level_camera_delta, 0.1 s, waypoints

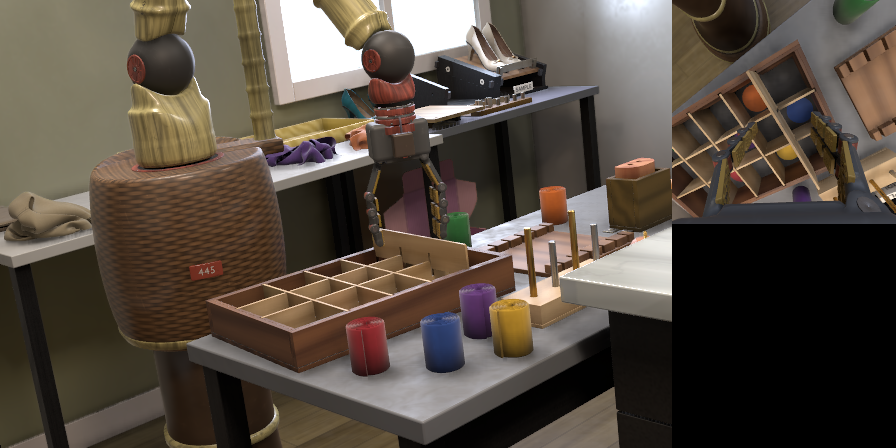R 62 399 1602, -1 100 0, 99 0 14, 86. Camera 498, -3 23 97, 99 14 0

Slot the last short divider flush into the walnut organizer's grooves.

R503494497499527500546
